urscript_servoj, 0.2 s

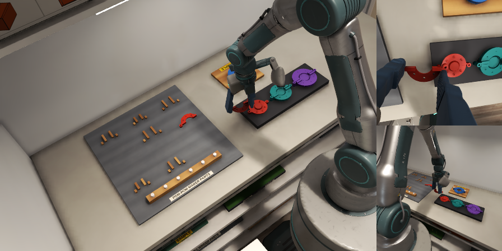R joints -2 24 120 -8 40 -147, 472 -7 81, -5 -9 -99, -42 -90 11, 66. Torso joints 145. Base. Camera -142 602 1074, 54 -30 -78, -60 -79 -11
servoj([-0.0350, 0.4113, 2.0969, -0.1449, 0.6923, -2.5569])
rq_move(69)
set_torso([0.145])
set_base([0.000, 0.000, 0.0000])

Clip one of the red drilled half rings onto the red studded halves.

servoj([0.0812, 0.3816, 2.1597, -0.1882, 0.6386, -2.7121])
rq_move(83)
set_base([0.000, 0.000, 0.0002])
